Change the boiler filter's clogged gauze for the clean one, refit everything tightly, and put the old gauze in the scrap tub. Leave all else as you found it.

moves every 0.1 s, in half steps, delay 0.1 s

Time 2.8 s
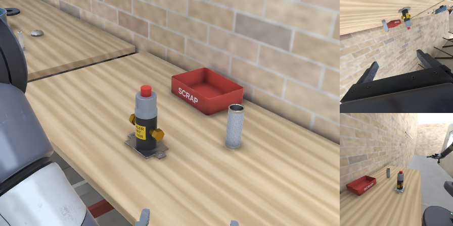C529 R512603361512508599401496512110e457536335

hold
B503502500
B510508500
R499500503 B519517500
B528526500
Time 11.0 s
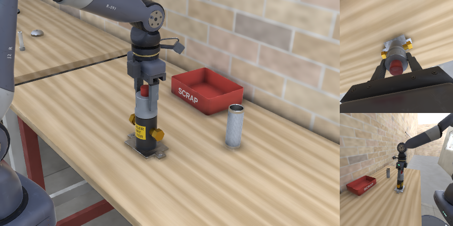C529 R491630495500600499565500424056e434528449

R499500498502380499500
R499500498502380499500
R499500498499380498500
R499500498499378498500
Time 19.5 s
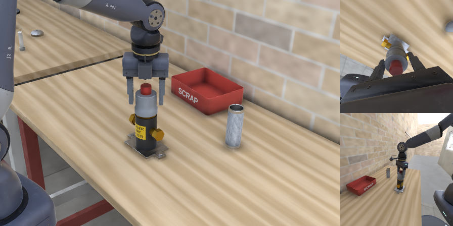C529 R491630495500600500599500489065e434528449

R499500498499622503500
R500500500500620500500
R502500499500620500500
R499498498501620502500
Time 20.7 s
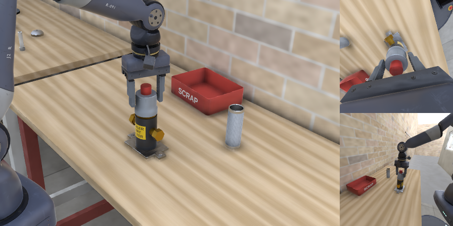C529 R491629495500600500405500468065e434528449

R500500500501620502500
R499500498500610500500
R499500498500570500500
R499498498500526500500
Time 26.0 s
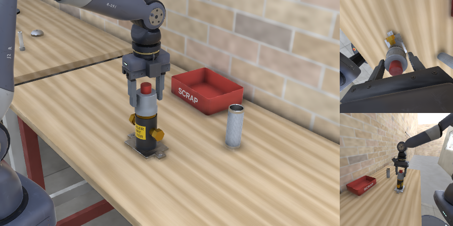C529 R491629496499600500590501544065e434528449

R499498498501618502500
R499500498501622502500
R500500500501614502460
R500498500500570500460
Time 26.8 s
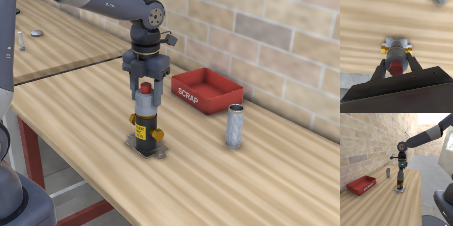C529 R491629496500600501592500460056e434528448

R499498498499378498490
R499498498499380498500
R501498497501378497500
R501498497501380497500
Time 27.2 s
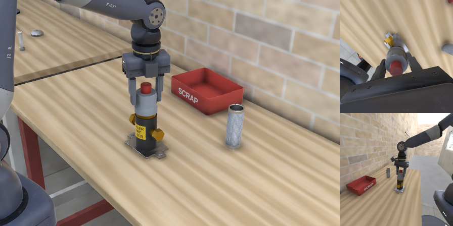C529 R491629496499600500588501547056e434528449

R502498499501380497500
R502498499502380495500
R502498499503378496500
R502498499503380496500
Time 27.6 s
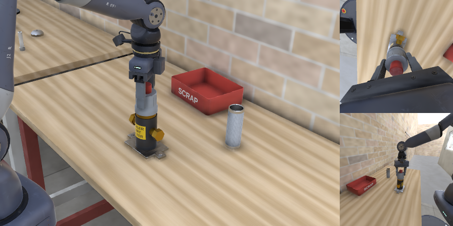C529 R490629495499600499518501598056e434528449

R503498501501388497500
R503494501501432497500
R503492501502472499500
R501492502
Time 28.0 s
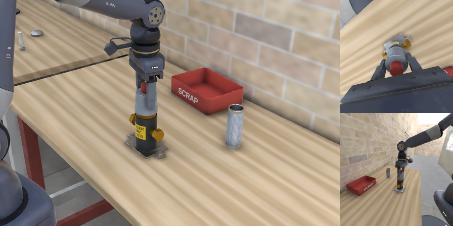C529 R491628495500600499455501589056e434528449

hold
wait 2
R503500501
R503502501502502499510
R501502502502502499509
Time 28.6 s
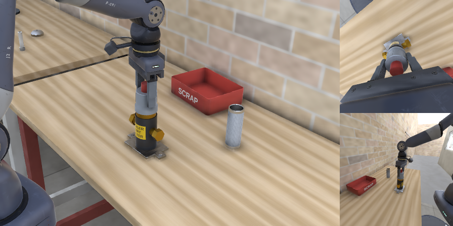C529 R491628495499600499454500589056e434527448

R501502502
hold
R499500498500504500507
R499500498499522503500
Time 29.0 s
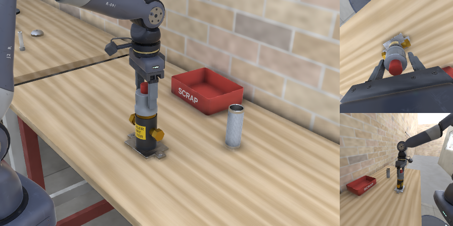C529 R491628496500600500455500589065e434528449

R499500498499542507500
R499500498498568513500
R499500498499588519500
R498498501503598526500
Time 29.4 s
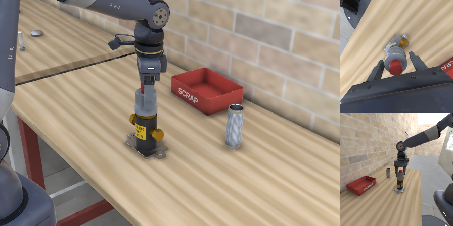C529 R491629496493600500492500600072e435528449

R496496502507602530500
R497496504515602533500
R497496504523602533500
R500496504530598529500
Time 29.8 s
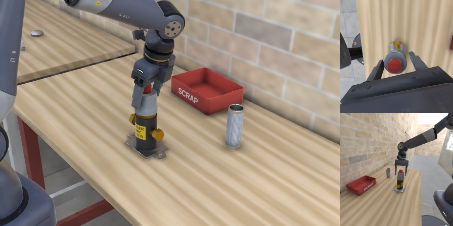C529 R490628496478595520564499577072e440529447

R502496504536596524500
R505494504543596515500
R505494504544590510500
R504494500537572505500
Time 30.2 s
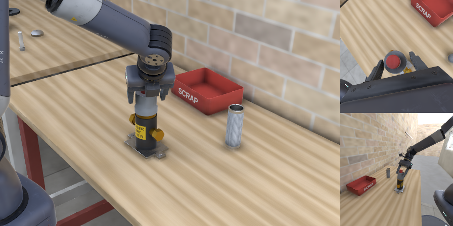C529 R491628498492581558599498515072e435526439

R504496498526550502500
R503498501513526500500
R501498502504508500500
R500498500
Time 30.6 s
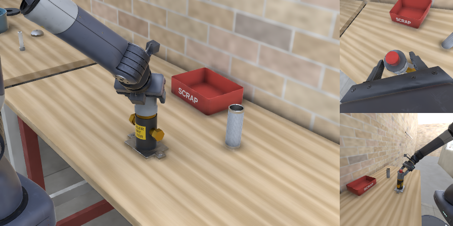C529 R491627498512571570598500483072e429524436

hold
R500500500500500500491
R497500499
R495500498500500500460
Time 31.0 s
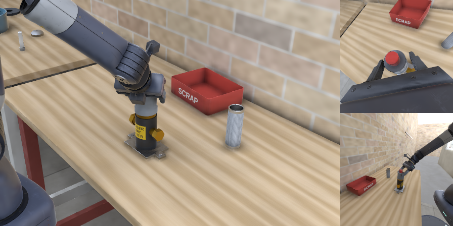C529 R491627498512570570598500483066e429524436

R496498497500500500460
R499498498500500500460
R499498498500500500490
R499498498500498500490
R499496498500494500490
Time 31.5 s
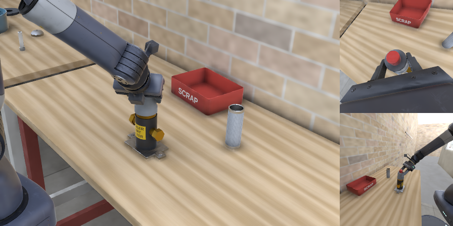C529 R491627498512571570598500482056e428524435

R499492498500488500500
R499490498500486500500
R499492498500486500500
R497490499500486500500
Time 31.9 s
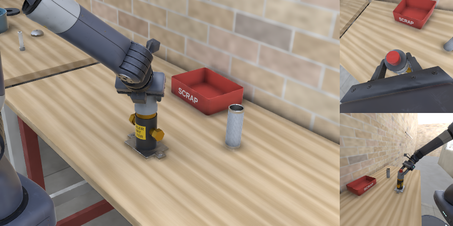C529 R490626497507571570599500490056e430524435

R498484501500488500500
R500472500500492500500
R499458498
R498448496
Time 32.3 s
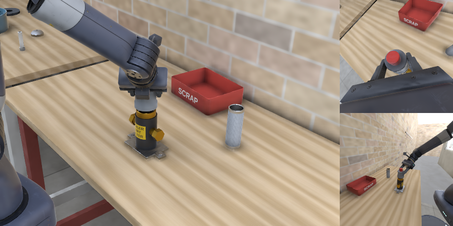C529 R490623498501571571600500498056e430524435

R499438498
R498426501
R498414501
R497412499
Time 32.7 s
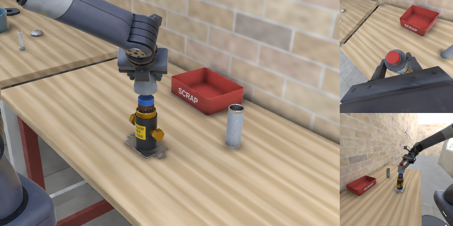C529 R490610497501571570600500498056e421523432

R498414501499496498500
R493430508493488488500
R485450519485478476500
R479478532474466464500
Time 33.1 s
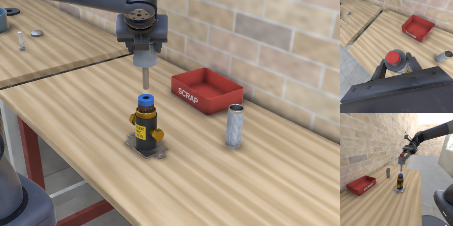C529 R490592498501573569600496502056e414522430

R476500540465456453500
R474512544462452448500
R474516544461452446500
R474522544462452448500
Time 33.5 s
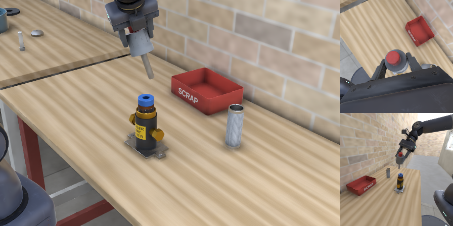C529 R485591507509586550588470536056e411522429

R475528546462452448500
R474536548460450447500
R473544551460450447500
R473560556461452446500
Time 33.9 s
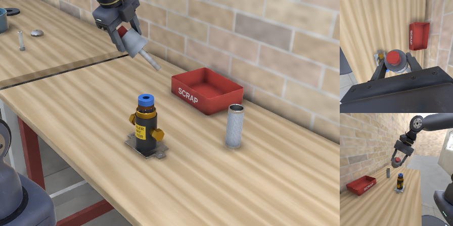C529 R479597517530591530552458574056e413522433

R473572558462452448500
R473584558463454449500
R473590556466458455500
R477594549472464461500
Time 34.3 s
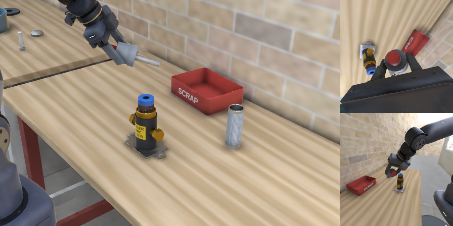C529 R473612530555581520507472596056e416524447

R483594539477470467500
R489596526481478474500
R494594515486484483500
R500590504492488489500
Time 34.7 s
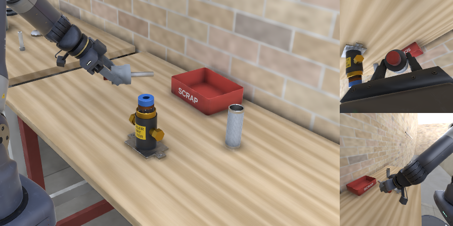C529 R469634539569569520479492597056e417532469

R502586499494492489500
R501568497496496493500
R501550497498496496500
R501532497
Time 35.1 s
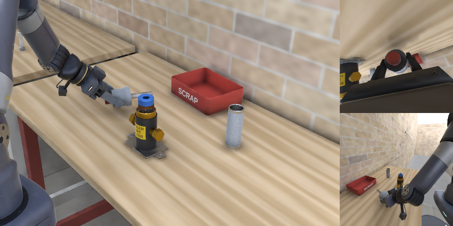C529 R468652540573565521472499596056e418541483

R501520497
R501508497
hold
R501498497
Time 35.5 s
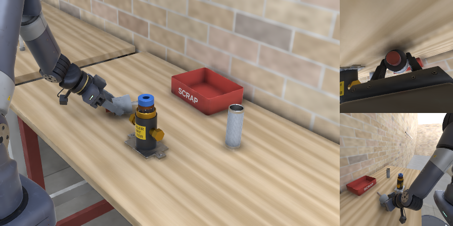C529 R468658540572565522471500596056e419544487

R501498497499500498500
hold
hold
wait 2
R501500497500500500514
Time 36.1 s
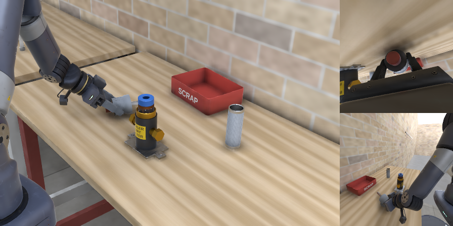C529 R469658540573565522471500596056e419544487

hold
hold
hold
R496486497501502502512
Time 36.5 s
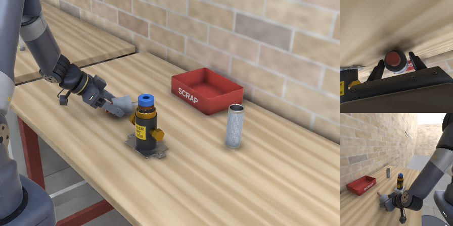C529 R469658540573565522471500596070e419545487

R488462495504506503500
R481436490506512506500
R476416486510516510500
R479404475519528517500
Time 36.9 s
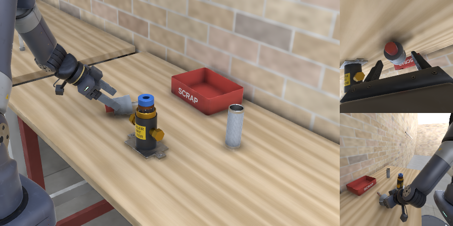C529 R466648539572567519477497597082e417540482

R492406461530546525500
R510418447540562531478
R524436439547572536500
R531446435553578539500
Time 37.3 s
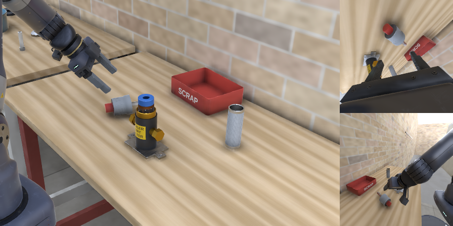C529 R465629530564576512516472594073e415529463

R534454436553580539500
R534460438555580538500
R535466440558578535500
R535470440558578532500
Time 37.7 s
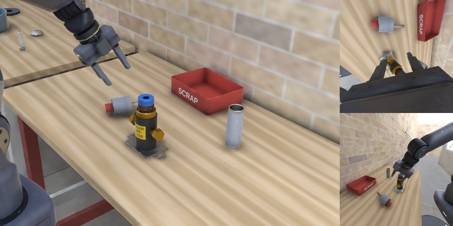C529 R472620517547587513573453550060e416524445

R536474441559580529500
R537480443557578526500
R540484444559578525500
R543494445558576523500
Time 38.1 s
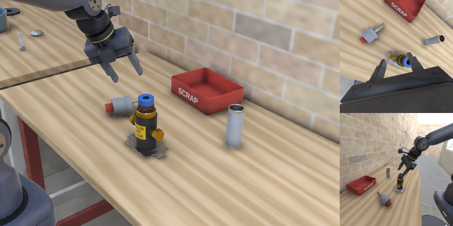C529 R480615504540587527591465479060e411522431

R542506452553572519500
R539524467544560515500
R531542485531540511500
R523550496517524507500
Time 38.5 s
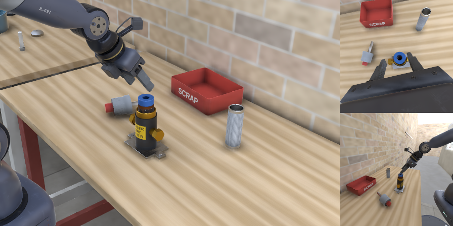C529 R489618496545580538571494429060e408522427

R516548505508512502500
R510536506504506500500
R504516503
hold
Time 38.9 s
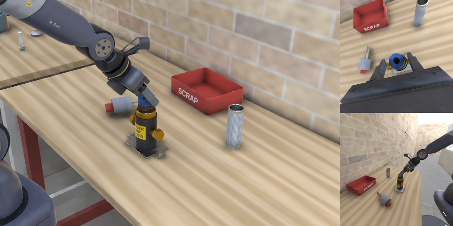C529 R492627496547579539564500423060e416522434

hold
R500500500
R500500500500500500490
R501498502
hold
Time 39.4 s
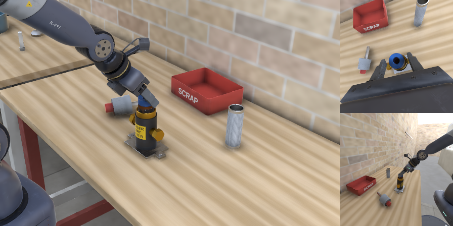C529 R492627497547579539564500423056e416522434

hold
R502500499
R502500499500500500486
hold
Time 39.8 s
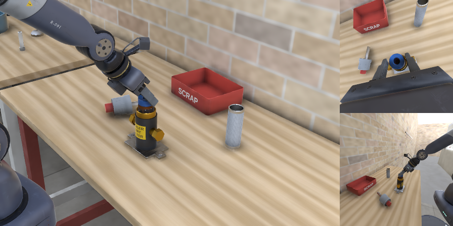C529 R492627497547579539564500423045e416522434

R500500500
hold
R500494500500500500492
R500482500
R503466501
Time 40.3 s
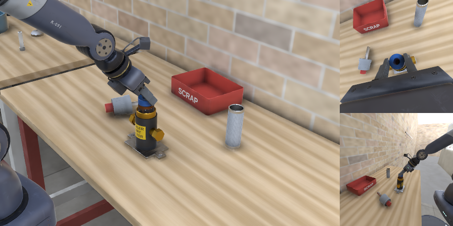C529 R492627497547579539564500423040e416522434

R509454500
R534462500500504500504
R573480504500510500500
R599496505500512500500
